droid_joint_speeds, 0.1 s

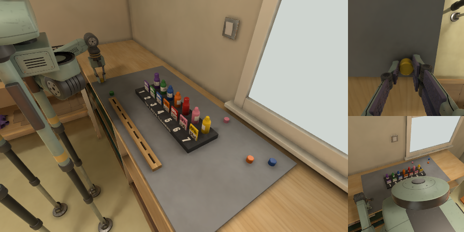R joints -120 79 76 121 92 108 90, 423 360 40, 0 0 -100, -100 0 0, 25. Torso joints 619. Base. Camera 242 -784 606, 43 64 -64, 84 -54 2

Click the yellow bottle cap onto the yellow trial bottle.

[0.02, 0.49, 0.02, 0.15, -0.46, -0.28, -0.29, 0.87, -0.031, 0.000, 0.000, 0.00]
